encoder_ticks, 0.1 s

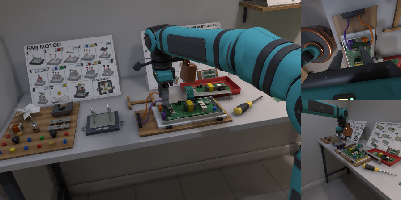R joints -30 -1 98 0 82 105, 574 295 122, 0 0 -100, 96 26 0, 52. Camera -210 266 566, 86 9 -50, 5 -100 -8
1707,2042,3163,2044,2984,3240,52

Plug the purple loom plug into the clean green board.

1707,2045,3189,2046,2958,3266,52
